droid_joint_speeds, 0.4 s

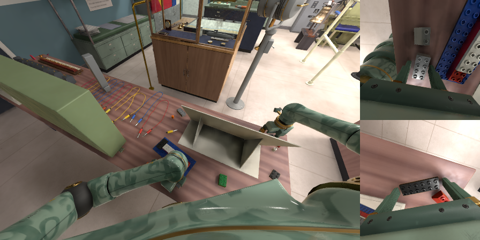R joints 16 70 -34 74 98 -76 25, 352 -583 13, 0 0 -100, -17 -99 -1, 110. L joints 37 9 -83 107 78 -125 -7, 243 -23 19, -1 1 -100, 65 -76 -1, 45. Torso joints 384. Base. Camera 124 -17 614, 60 -14 -79, -23 -97 0

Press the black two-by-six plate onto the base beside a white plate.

[0.00, 0.00, 0.00, 0.01, 0.00, 0.00, 0.01, 0.39, 0.00, 0.00, 0.00, -0.01, 0.00, 0.00, 0.00, 0.98, 0.000, 0.000, 0.000, 0.000]
